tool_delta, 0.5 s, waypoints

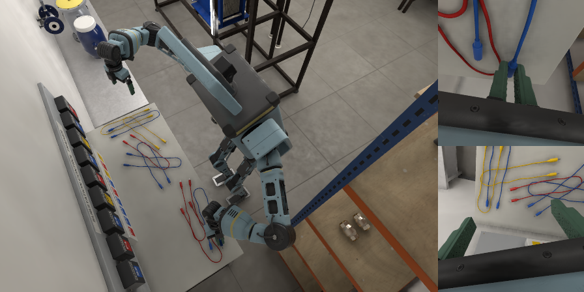R -471 985 854, -3 100 -5, 83 0 -56, 110. L -2 1315 189, 16 87 -47, 94 0 33, 11. Base. Camera 2128, -1 88 47, 100 1 0

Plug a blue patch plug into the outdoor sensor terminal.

R500500500 L523425389528500549489 B500500500
